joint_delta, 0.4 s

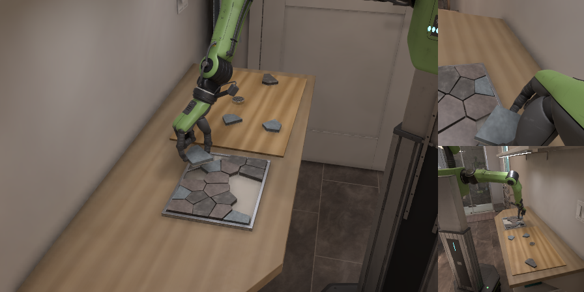R joints -56 88 98 -9 108, 335 -475 68, -2 20 -98, 96 -28 -8, 32, tips 14 14 124, 14 77 125, 7 45 63, -10 43 55. Torso joints 830. Base. Camera 1035 282 732, -61 -59 -53, -70 72 1

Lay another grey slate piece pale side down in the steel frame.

R485558571603315485t501518497i503481496m500500500r500500500 B500500500
